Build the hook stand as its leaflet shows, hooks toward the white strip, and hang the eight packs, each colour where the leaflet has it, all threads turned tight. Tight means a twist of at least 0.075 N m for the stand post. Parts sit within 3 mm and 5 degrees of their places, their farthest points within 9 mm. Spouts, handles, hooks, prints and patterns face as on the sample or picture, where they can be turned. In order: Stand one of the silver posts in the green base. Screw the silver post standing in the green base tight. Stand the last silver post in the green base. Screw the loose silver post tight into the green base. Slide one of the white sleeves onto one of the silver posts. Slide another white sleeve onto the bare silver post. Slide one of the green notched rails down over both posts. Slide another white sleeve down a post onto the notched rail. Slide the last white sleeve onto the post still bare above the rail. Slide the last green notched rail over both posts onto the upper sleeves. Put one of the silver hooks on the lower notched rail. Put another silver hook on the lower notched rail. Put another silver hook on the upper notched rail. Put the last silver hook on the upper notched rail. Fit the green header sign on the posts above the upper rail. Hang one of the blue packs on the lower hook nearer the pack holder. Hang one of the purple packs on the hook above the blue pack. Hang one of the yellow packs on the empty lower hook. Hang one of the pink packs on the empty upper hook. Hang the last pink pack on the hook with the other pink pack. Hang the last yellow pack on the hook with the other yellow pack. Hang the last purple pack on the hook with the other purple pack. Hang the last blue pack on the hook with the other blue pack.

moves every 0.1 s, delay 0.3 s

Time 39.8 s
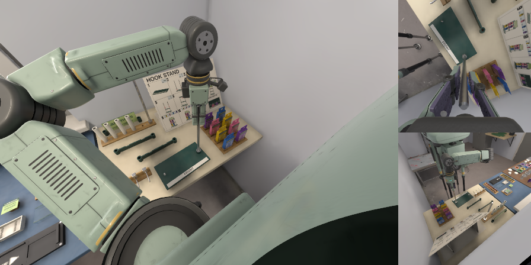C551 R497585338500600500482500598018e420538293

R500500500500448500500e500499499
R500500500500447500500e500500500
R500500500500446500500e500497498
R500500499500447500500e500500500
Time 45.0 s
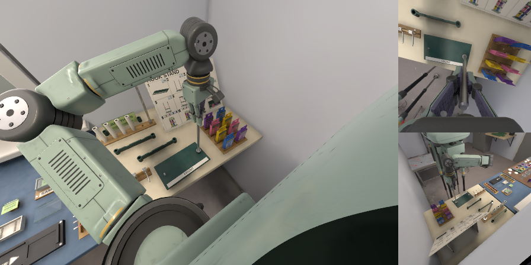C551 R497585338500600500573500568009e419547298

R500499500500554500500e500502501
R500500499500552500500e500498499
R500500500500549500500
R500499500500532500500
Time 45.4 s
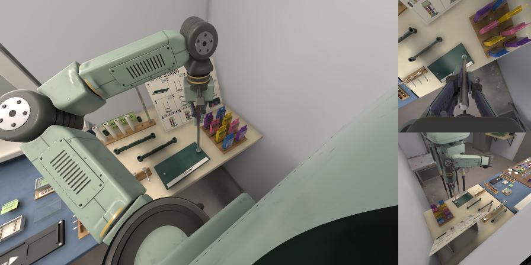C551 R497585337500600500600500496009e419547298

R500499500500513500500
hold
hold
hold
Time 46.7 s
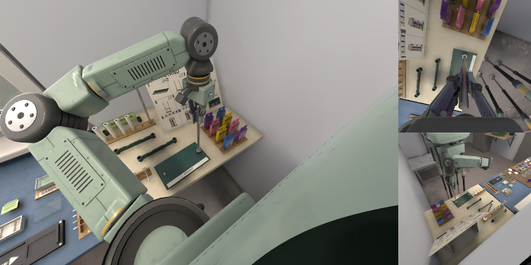C551 R497585337500600500576500435010e419550299

R500501500500468500500e499482489
R500500500500453500500
R500499500500447500500
R500500501500447500500e502481489
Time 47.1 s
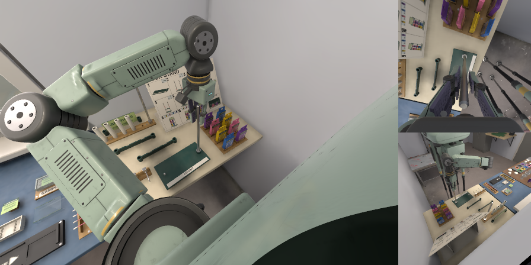C551 R497585337500600500580500440018e420549299

R500500501500447499500e501490493
R500500500500448499500e499499498
R499500500500447500500e500498498
R500500500500448500500e500500500
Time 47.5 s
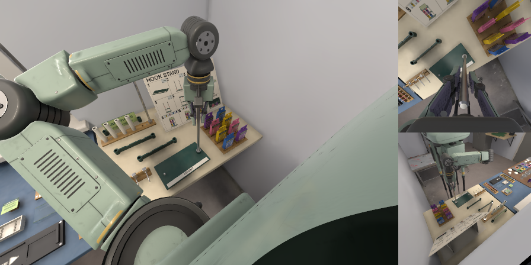C551 R497585338499600500600501509018e420539294

R500500500500446500500e499504502
R500500500500446500500e500501501
R499500500500448500500e500500500
R499499500500448500500e500500500
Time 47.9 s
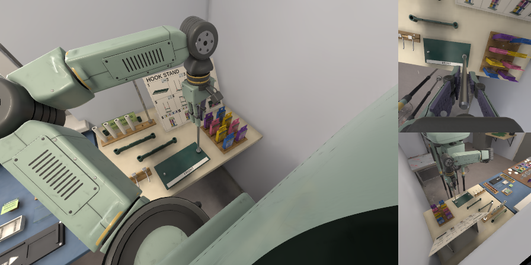C551 R497585338500600500565500576018e420538293

R500500500500446500500e501498499
R500500500500447500500e500500500
R500500500500446500500e500497498
R500500500500447500500e500499499
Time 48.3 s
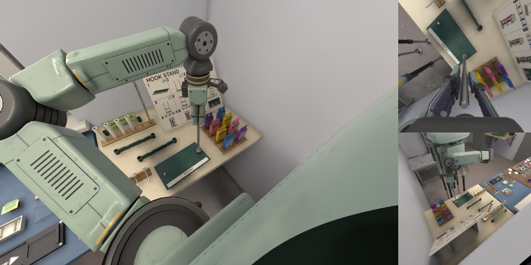C551 R497585338500600500493500600018e420539293

R499500500500448500500e499505502
R500500500500446500500e500502501
R500500500500447500500e500500500
R500500499500447500500e500499499
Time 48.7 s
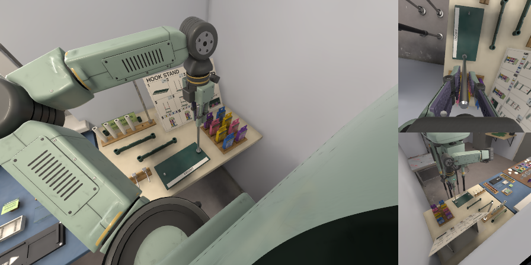C551 R497585338500600500425500566018e420538292

R500500499500447500500e500498498
R500500500500447500500e500499500
R500500500500447500500e500502502
R500500500500447500500e500501501
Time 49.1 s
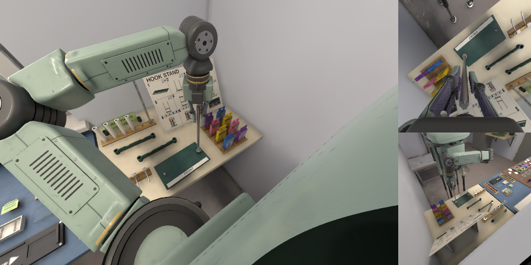C551 R497585338500600500400500495018e420538292

R500500500500447500500e500502501
R500500500500447500500e501495497
R501500500500447500500e502491495
R501500499500458500500e501497499
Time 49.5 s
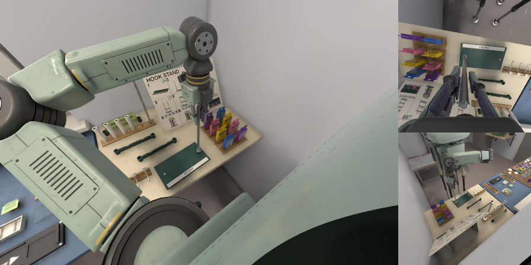C551 R497585337500600500433500426018e420538292

R500500500500479500500
hold
R500500500
R500500499500500500482
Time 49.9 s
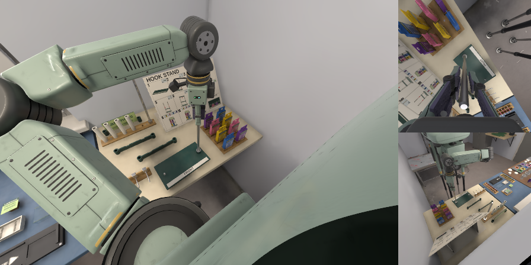C551 R497585337500600500498500400018e420537292

R500500500
hold
hold
hold
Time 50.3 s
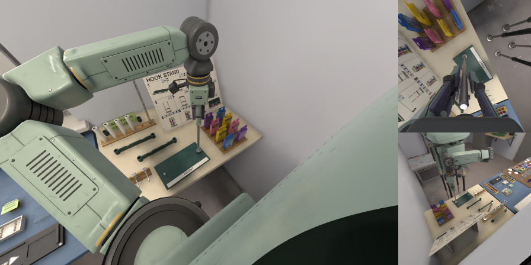C551 R497585337500600500503500400018e420537292

hold
hold
hold
hold
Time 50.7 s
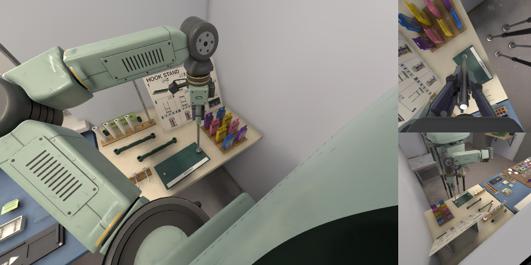C551 R497585337500600500503500400010e420537292

hold
hold
hold
hold
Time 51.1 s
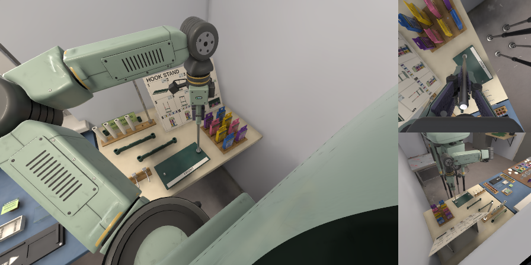C551 R497585337500600500503500400009e420537292

hold
R500500500500522500500
R500501500500543500500e496525514
R500501501499553500500
R500501501499553500500e499519511
R500501500500553500500e499511505
R500500500500552500500e499500499
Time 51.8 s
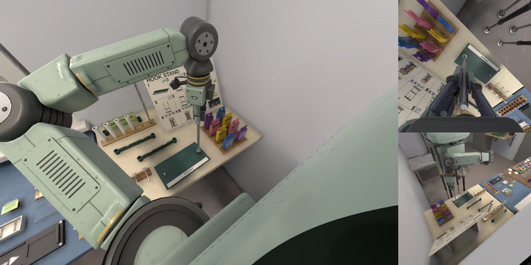C551 R497585337500600500464500407009e419542294

R500500501500553500500e500500500
R500501501500553500500e500500500
R500501501500554500500e500499499
R500501500500552500500e500501500
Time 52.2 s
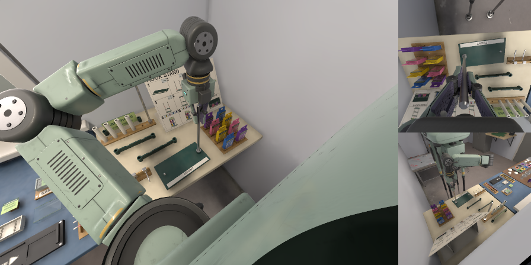C551 R497585337500600500409500458009e419546297

R500501500500552500500e500499499
R500501501500552500500e501503503
R500501501500539500500
R500500500500526500500e501502502
